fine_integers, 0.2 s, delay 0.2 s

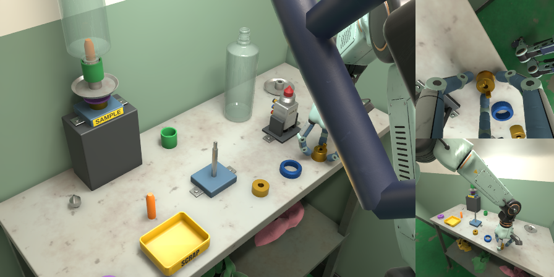R 291 -374 25, 1 0 -100, -30 95 0, 44, tips 0 -30 147, 26 15 147, -26 15 146. Base. Camera 31 428 705, 46 -62 -64, -79 -61 3
29063,-37404,2467,-4753,30987,32,4419,0,-3008,14654,2613,1488,14659,-2611,1506,14629,0,0,0

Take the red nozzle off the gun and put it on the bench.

30138,-37651,8880,-5019,30938,10,4440,0,-3004,14659,2653,1511,14649,-2648,1522,14619,-13,-17,0
